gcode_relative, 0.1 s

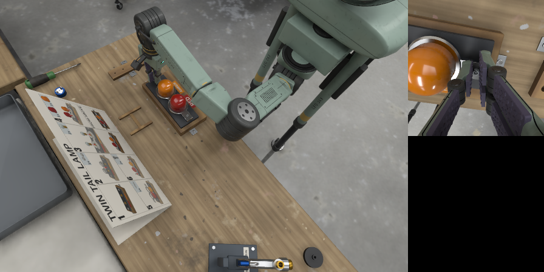R 572 -331 933, 0 0 -100, 7 -100 0, 8. Camera 917 151 1714, -37 -23 -90, -71 69 11

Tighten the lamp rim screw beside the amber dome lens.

G91 G1 X-0.3 Y-1.3 Z0.0 A-0.1 B0.1 C-12.9 S0.0
